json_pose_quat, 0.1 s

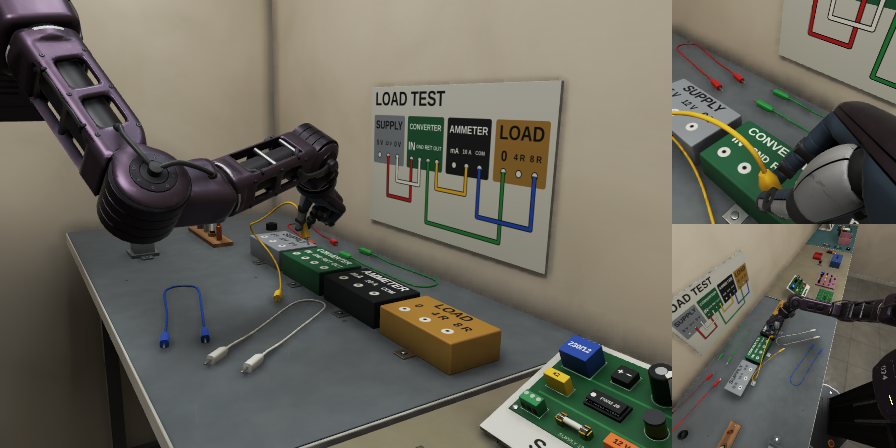R 471 -225 129, -7 55 -83, 99 13 0, 2, tips 14 29 106, 13 49 107, 5 38 54, -8 36 48, -18 35 43. Base. Camera -115 -974 337, 64 73 -21, 75 -66 0
{"arm": {"position": [0.471, -0.225, 0.129], "rotation": [0.217, -0.630, -0.721, -0.190], "gripper": 0.002, "thumb": [0.014, 0.029, 0.106], "index": [0.013, 0.049, 0.107], "middle": [0.005, 0.038, 0.054], "ring": [-0.008, 0.036, 0.048], "little": [-0.018, 0.035, 0.043]}, "base": [0.000, 0.000, 0.000]}

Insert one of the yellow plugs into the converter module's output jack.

{"arm": {"position": [0.487, -0.231, 0.124], "rotation": [0.270, -0.631, -0.684, -0.249], "gripper": 0.000, "thumb": [0.015, 0.041, 0.102], "index": [0.015, 0.037, 0.103], "little": [-0.018, 0.034, 0.043]}}
